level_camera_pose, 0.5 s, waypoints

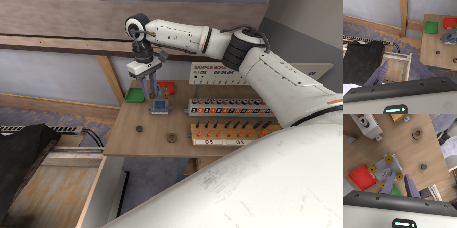R -97 354 416, 0 100 0, -64 0 -77, 34. L -447 165 125, -14 87 48, 96 -1 29, 85. Base. Head -26 50. Camera 489, 0 77 64, 100 0 0
R476589354500600500436500423034 L388541281486587548596499529085 B500500500 E500500

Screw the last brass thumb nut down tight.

R476589354500600500437500422004
